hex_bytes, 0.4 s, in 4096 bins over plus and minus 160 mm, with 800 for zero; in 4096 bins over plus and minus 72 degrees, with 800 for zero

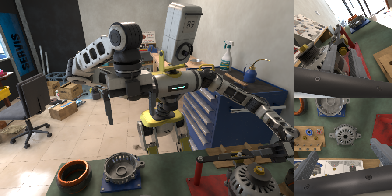R -50 235 392, 0 100 0, 94 0 34, 110. L 393 471 472, -99 2 -13, -7 74 67, 26. Base. Camera 594, -1 42 91, 100 3 0

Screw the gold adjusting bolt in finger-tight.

8008008008008008000008038027FA80180932BD1E800800800
